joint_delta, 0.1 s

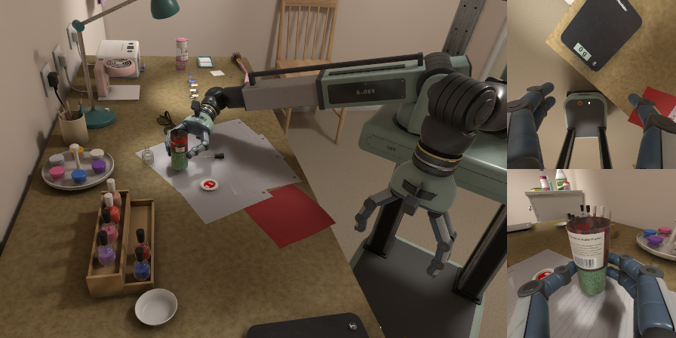R joints 74 73 204 78 -84 -17, 449 -682 61, 94 24 -22, 25 -97 0, 39, tips 0 -28 145, 12 28 146, -12 28 146. L joints -26 105 175 -2 -100 111, 587 -85 213, 9 -1 -100, -9 -100 0, 108, tips 0 63 146, 12 -62 147, -12 -62 147. Torso joints 544. Camera 1099 -67 656, -70 -41 -58, -55 83 8

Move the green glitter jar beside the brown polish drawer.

R464509487494480505485t500531486i500473491m500473491 L430475457474661436485t500494500i500511500m500511500
